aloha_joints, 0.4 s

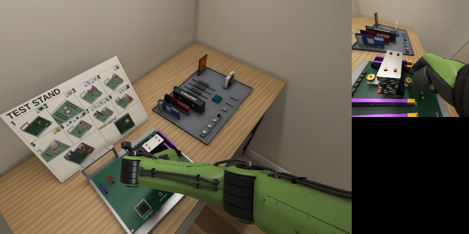R joints 8 35 58 -92 148, 311 -572 57, 11 -28 -96, -91 -41 2, 0, tips 6 38 123, 20 59 125, 7 44 70, -10 41 62. Torso joints 898. Base. Camera 273 -237 730, -1 -63 -78, -100 2 0
[0.137, 0.605, 1.014, -1.611, 2.585, 0.00, 0.006, 0.038, 0.123, 0.020, 0.059, 0.125, 0.007, 0.044, 0.070, -0.010, 0.041, 0.062, 0.898, 0.000, 0.000, 0.000]

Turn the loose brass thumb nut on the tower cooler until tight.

[0.140, 0.605, 1.011, -1.610, 2.585, 0.10, 0.011, 0.029, 0.124, 0.019, 0.064, 0.125, 0.007, 0.044, 0.069, -0.010, 0.041, 0.062, 0.898, 0.000, 0.000, 0.000]
